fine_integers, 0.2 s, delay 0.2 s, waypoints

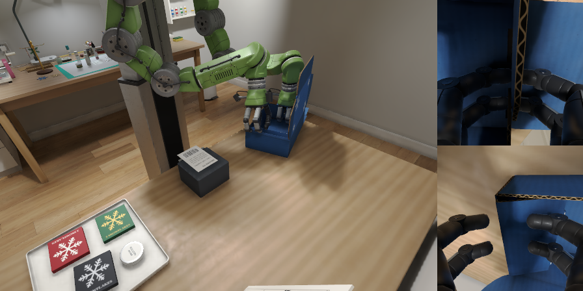R 436 -101 76, 19 -31 -93, 7 95 -30, 38, tips 18 -29 130, 18 25 128, -18 29 131, -18 -29 131. L 478 129 -1, 1 0 -100, -1 100 0, 0, tips 19 9 129, 18 -4 129, -18 -8 129, -18 7 129. Base. Camera 666 -798 554, -40 70 -59, 89 46 -6
43562,-10128,7596,507,29023,-4555,3845,1846,-2916,13043,1842,2529,12820,-1842,2881,13076,-1842,-2891,13066,47818,12875,-143,-117,31275,-58,0,1850,934,12870,1842,-431,12866,-1842,-774,12904,-1842,703,12899,0,0,0

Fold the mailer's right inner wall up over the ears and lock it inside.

43845,-9861,2860,263,29207,-2423,4091,1845,-2515,13038,1842,2897,13129,-1842,2581,13076,-1842,-2592,13066,47480,12891,-1179,93,31376,-193,0,1849,433,12662,1842,377,12496,-1842,253,12403,-1842,-384,12383,-4,2,-2
